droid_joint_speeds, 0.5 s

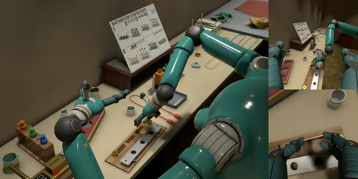R joints 115 39 -111 115 -126 62 33, 486 -40 69, 50 2 -86, -11 -99 -8, 36, tips 0 -27 145, 12 28 147, -12 23 146. L joints 31 62 26 110 -48 71 -125, 427 259 423, 28 -96 -7, -96 -29 5, 126, tips 0 75 145, 12 -74 147, -12 -74 147. Torso joints 450. Base. Camera -149 883 969, 49 -68 -54, -81 -59 0

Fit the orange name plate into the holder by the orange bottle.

[0.07, 0.30, -0.02, 0.05, 0.09, -0.12, -0.26, 0.83, 0.000, 0.000, 0.000, 0.000, 0.000, 0.000, 0.000, 0.000, 0.000, 0.00, 0.00, 0.00, 0.00, 0.00, 0.00, 0.00, 0.00, 0.000, 0.000, 0.000, 0.000, 0.000, 0.000, 0.000, 0.000, 0.000, 0.000, 0.000, 0.000, 0.000]
